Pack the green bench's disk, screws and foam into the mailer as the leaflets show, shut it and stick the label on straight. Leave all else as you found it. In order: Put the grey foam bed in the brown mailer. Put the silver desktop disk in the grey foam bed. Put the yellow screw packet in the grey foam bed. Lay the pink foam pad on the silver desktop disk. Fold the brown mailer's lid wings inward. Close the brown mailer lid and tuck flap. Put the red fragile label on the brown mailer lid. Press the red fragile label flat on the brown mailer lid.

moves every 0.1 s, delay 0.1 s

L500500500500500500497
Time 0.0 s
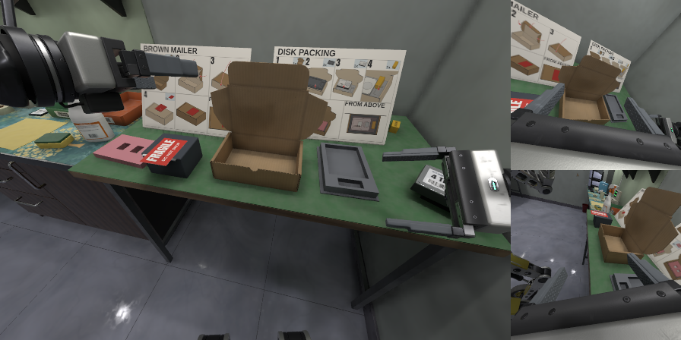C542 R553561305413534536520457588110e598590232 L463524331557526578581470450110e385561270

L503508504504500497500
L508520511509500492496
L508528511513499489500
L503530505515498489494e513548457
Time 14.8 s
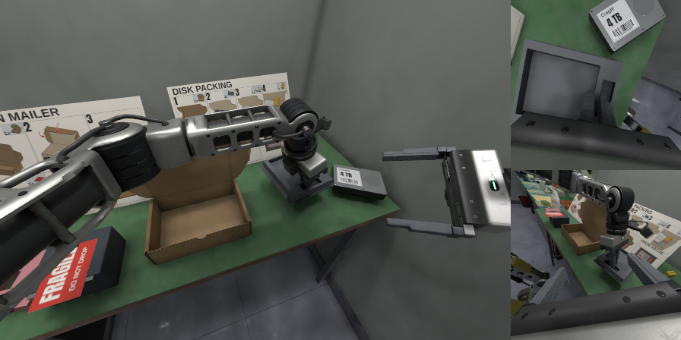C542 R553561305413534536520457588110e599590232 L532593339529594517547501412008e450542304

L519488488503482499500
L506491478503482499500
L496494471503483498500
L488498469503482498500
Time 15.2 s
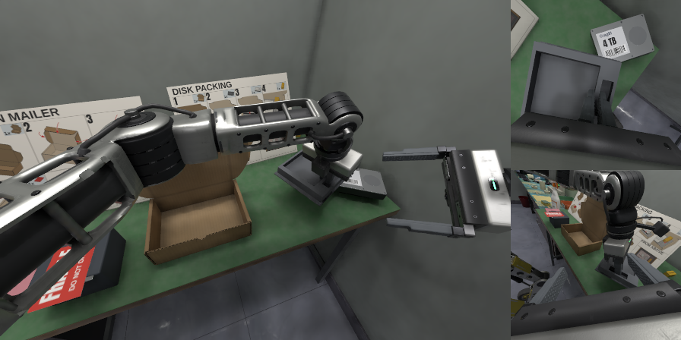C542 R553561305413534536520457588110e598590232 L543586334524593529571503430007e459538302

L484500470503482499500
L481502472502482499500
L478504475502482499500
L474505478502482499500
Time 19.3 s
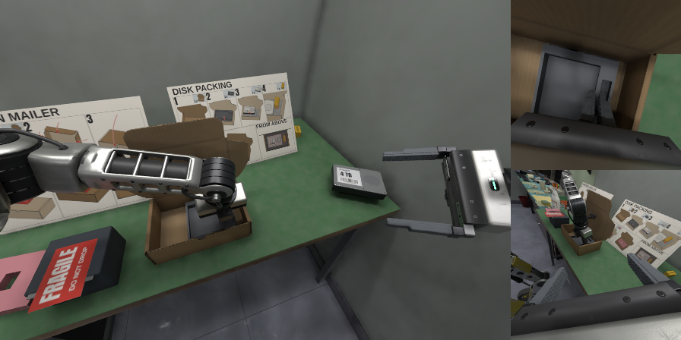C542 R553561305413534536520457588110e599590232 L474611326489595530595500532006e410543298

R503510521495502494500 L500500500500500500520
R506520542490504488500 L500497500
R509524549489505485500 L500480500e498486501
R510523547489505484500 L499461500e497476501
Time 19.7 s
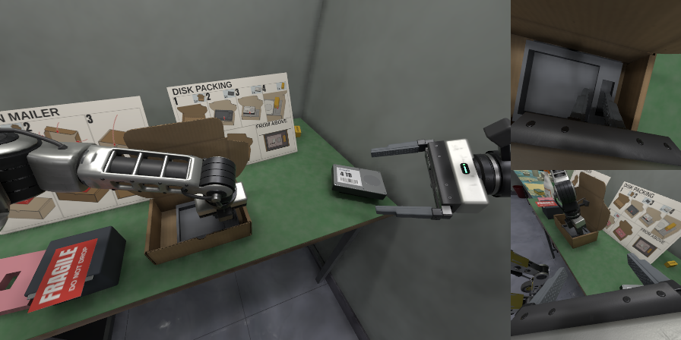C543 R554567317419547535519464591110e604586238 L474610326489595530595500532026e410543297

R511521544489505484500 L498451500
R512521542489505485500e505477541 L493453499500499500500
R514519538489506485500e498482540 L478461495500497500500
R515517534489506484500 L462471491500496501500
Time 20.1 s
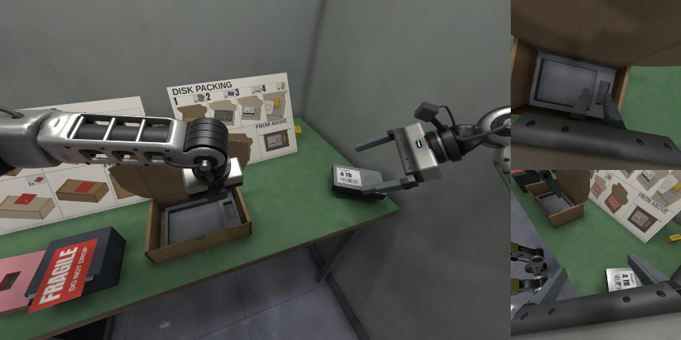C542 R559576335435569530518476595110e609574255 L471590325489595531594500533026e407532297

R516516529489505484500 L453479489500495501500
R517515524488505485500 L450483489500495500500
R519513519488505485500 L449484488500495500500
R521512515489505484500 L448484488500495500500
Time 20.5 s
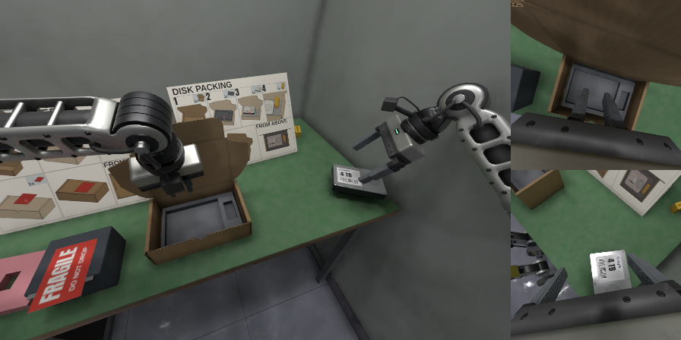C542 R566583347454587520521489597110e606567271 L451581320487594530592500540026e391528286

R521517512489505485500 L449484488500494501500e465495456
R521522510490505486500e494487516 L449485488500494501500e470496454
R515524507493503490500e497492509 L449485488500495501500
R509522504497502494500 L448484488500495500500
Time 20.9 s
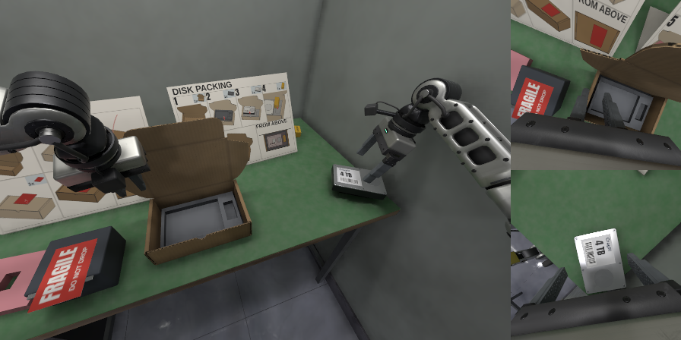C542 R574590351473596509525498597110e602562280 L432575316484594530589500546026e376526267

R502515501 L449484488500494500500
R500506501500500499500 L449484488499494501500
R500502500 L449484488500495501500
L448485488500495500500
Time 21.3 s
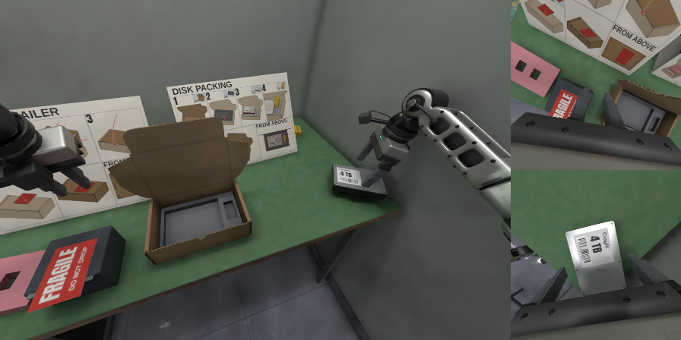C542 R576596353478597506527500596110e602562281 L409568311482594528585500553026e368528246

L448485488500494500500
L452485489500495501500
L471491493500497501500
L490497498
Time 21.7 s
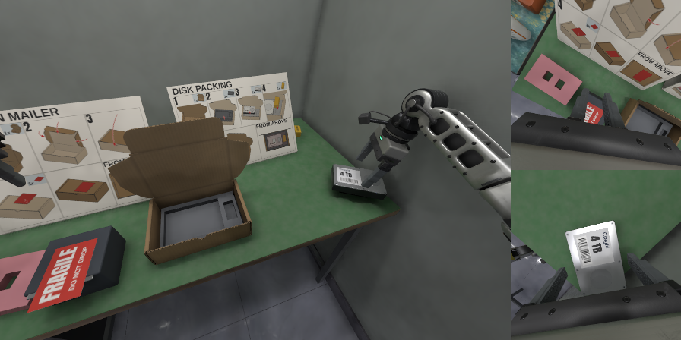C542 R576596352478597506527500596110e602562281 L386561305480594527580500560026e366531230

hold
hold
R500511501
R500521501
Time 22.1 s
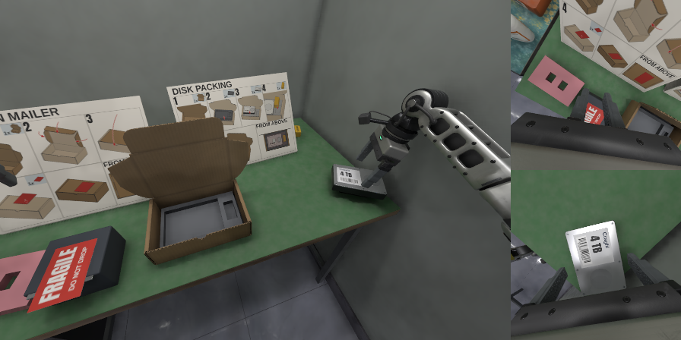C542 R576596353478597506527500596110e602562281 L385560305479594527580500560026e366532229

R499521501
R499514500500501500500
R499508500
R500503500
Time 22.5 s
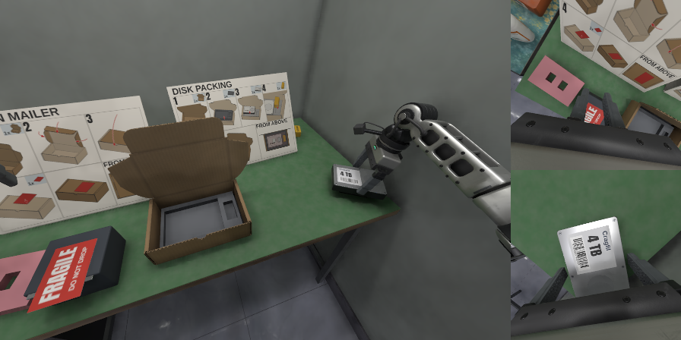C542 R576604353479597506527500596110e601564280 L385560305479594527580500560026e366532229

hold
R500499500500500500476
hold
hold
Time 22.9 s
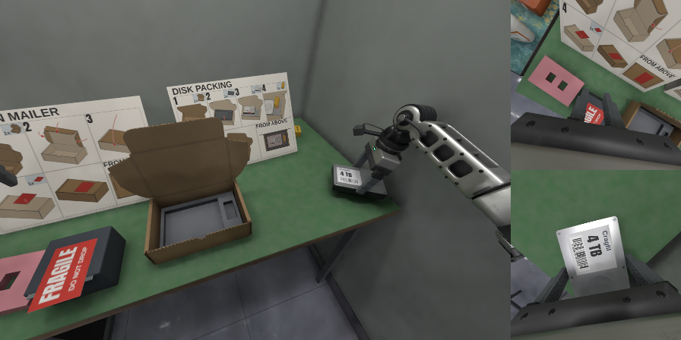C542 R576605353479597506527500596101e601564280 L385560305479594527580500560026e366531229

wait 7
R495478499500499500500
R489459497500498500500
R476457493501496500500
R462468488500494500500e499489507
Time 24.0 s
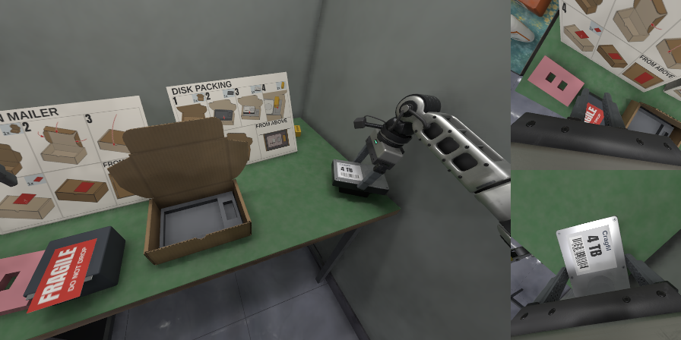C543 R574599352479597506526500596101e601562281 L385560305479594527580500560026e366531228

R452482485500492501500e498489508
R449492484500492501500e494495508
R447498483500492501500
R446498483500491500500e485502512
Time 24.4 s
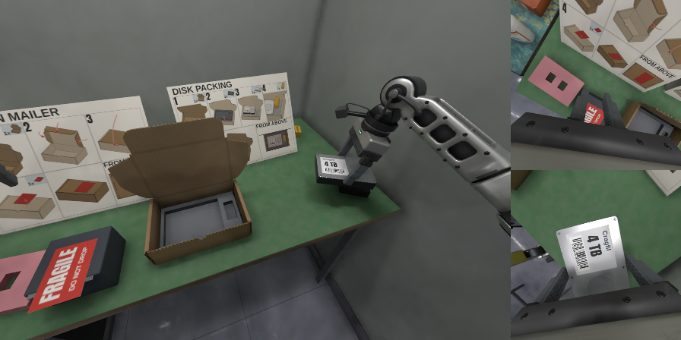C542 R555588346478597504516500599101e600559284 L385561305479594527580500560026e366531229

R446498483500491500500e484499514
R447498483500492501500e480500515
R448498483500492501500
R447498483500491500500e474499517
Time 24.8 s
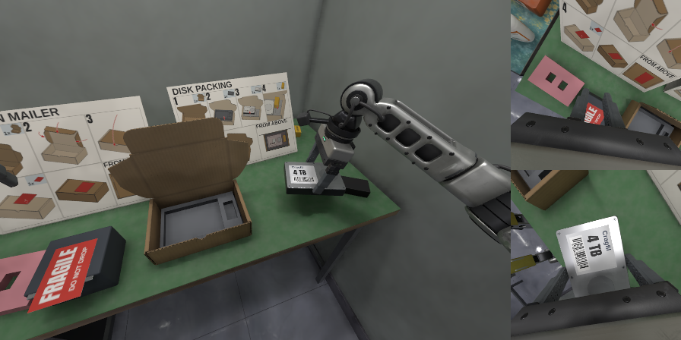C543 R532589339478597501503500600101e592560290 L385561305479594527580500560026e366532228

R447498483500491500500e473495518
R447498483500492501500e469496517
R448498484500492501500
R448498484500491500500
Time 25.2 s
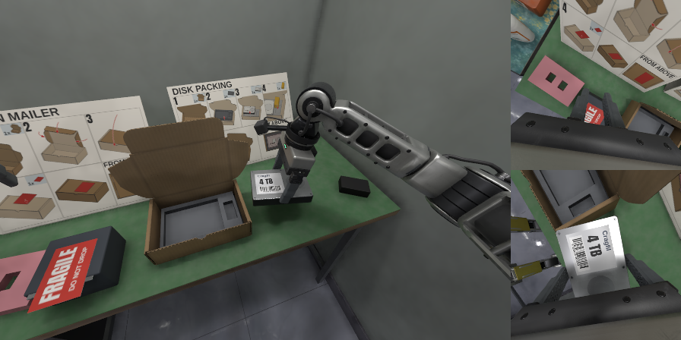C543 R512588332478598498492500600101e580559298 L385561305479594527580500560026e366531228

R447498483500491500500
R447498483500492501500
R448498483500492501500
R450498484500492501500
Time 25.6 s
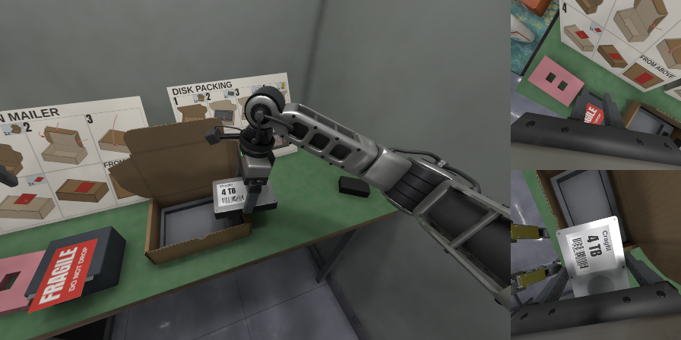C542 R486589324478597495478500598101e562558303 L385561305479594527580500560026e366532228

R460498487500493500500
R472498491500496500500
R486498495500498501500
R495498498
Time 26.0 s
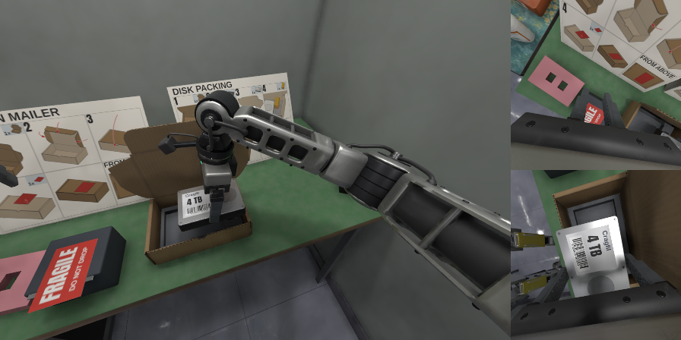C542 R468589319479598492469501595101e547556304 L385561305479594527580500560026e366532228

hold
R500498500
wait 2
R481500501502500503500
R464504503503499505500
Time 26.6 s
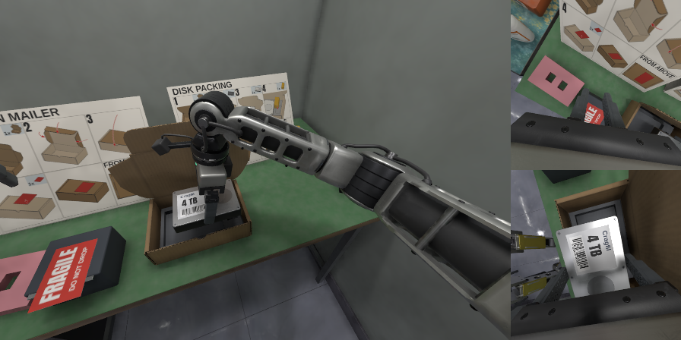C542 R467589318478597492468500595101e545556304 L385561305479594527580500560026e366532228

R467515502503499504500e477507494
R481526502502500503500
R492528501
R498523500
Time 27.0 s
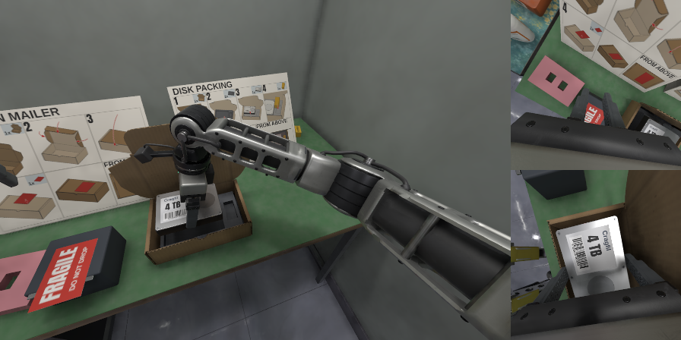C542 R455595319473596496467495594101e537559302 L385561305479594527580500560026e366532228

R500517500
R501510500
R503504498
R505501497
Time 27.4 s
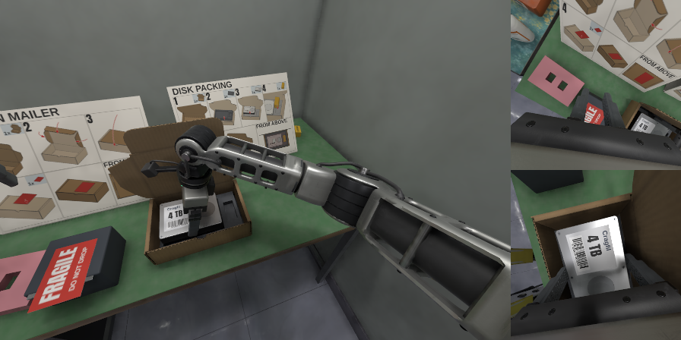C542 R454604319473596496467495594101e537562300 L385561305479594527580500560026e366532228

R503502499499500498500
R500504500498500496500
R498506501498500496500
R498505501499500497500
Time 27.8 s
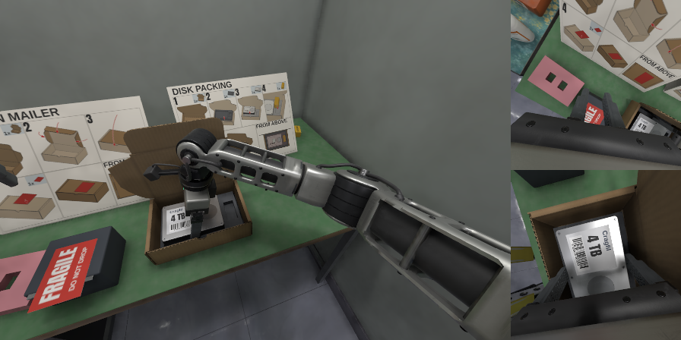C542 R455606319476597494467497594101e537562300 L385561305479594527580500560026e366532228

R499503500499500498500
R500501500
R500500500
hold
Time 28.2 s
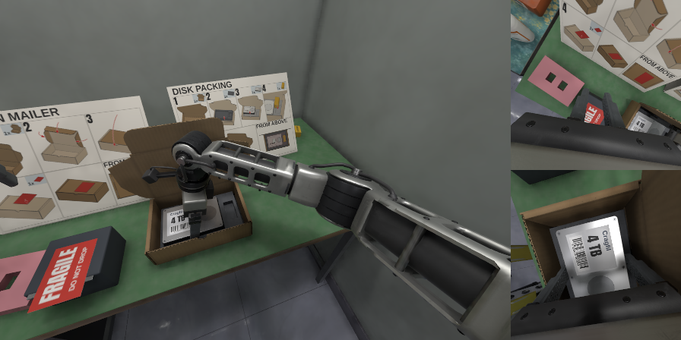C542 R455608319479597493467500595101e534562300 L385561305479594527580500560026e366532228

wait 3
R500499500
hold
hold
R500501499500500500510
R500501499500500500507
hold
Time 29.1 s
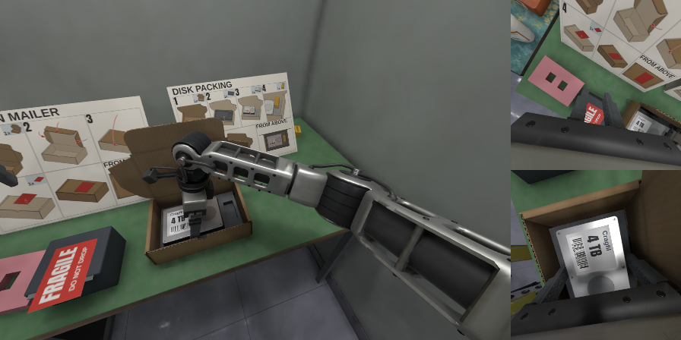C542 R455608319479597493467500594110e534562300 L385561305479594527580500560026e366532229

hold
R501490500
R501471500
R503457500500501500500
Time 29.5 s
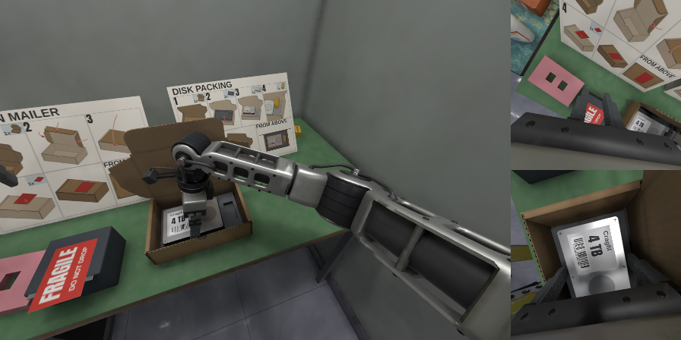C542 R455607319479597493467500594108e534562300 L385561305479594527580500560026e366532228

R507454499500502500500
R518462497500503501500e516490507
R533474493500506501500e532504504
R545483491500509502500
